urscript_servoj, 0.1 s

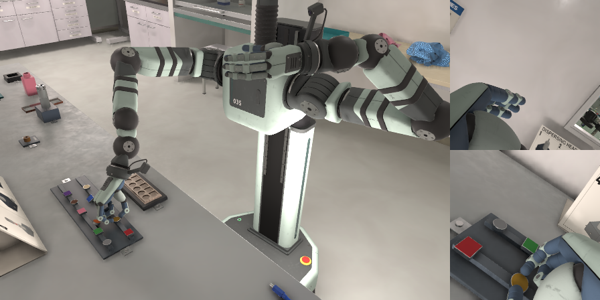R joints 103 22 56 90 33 18 -12, 601 -50 16, 2 35 -94, 100 -9 -1, 8, tips 15 24 91, 15 52 92, 5 37 59, -9 34 53. L joints 152 88 83 131 45 -3 32, 420 215 479, 37 -93 -4, -93 -37 -2, 81, tips 13 10 103, 18 -89 104, 3 -89 105, -11 -90 102. Torso joints 618. Base. Camera 926 651 670, -63 -58 -52, -68 73 0
servoj([1.8059, 0.3838, 0.9728, 1.5693, 0.5706, 0.3165, -0.2099]) # right
rq_move(230) # right
set_thumb([0.015, 0.024, 0.091]) # right
set_index([0.015, 0.052, 0.092]) # right
set_middle([0.005, 0.037, 0.059]) # right
set_ring([-0.009, 0.034, 0.053]) # right
servoj([2.6528, 1.5272, 1.4411, 2.2823, 0.7832, -0.0505, 0.5558]) # left
rq_move(0) # left
set_thumb([0.013, 0.010, 0.103]) # left
set_index([0.018, -0.089, 0.104]) # left
set_middle([0.003, -0.089, 0.105]) # left
set_ring([-0.011, -0.090, 0.102]) # left
set_torso([0.618])
set_base([0.000, 0.000, 0.0000])

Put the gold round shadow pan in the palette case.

servoj([1.8127, 0.4001, 0.9967, 1.5848, 0.5956, 0.3174, -0.2139]) # right
rq_move(255) # right
set_thumb([0.014, 0.029, 0.089]) # right
set_index([0.016, 0.045, 0.089]) # right
set_middle([0.005, 0.037, 0.057]) # right
set_ring([-0.009, 0.034, 0.051]) # right
servoj([2.6525, 1.5285, 1.4409, 2.2844, 0.7828, -0.0497, 0.5557]) # left
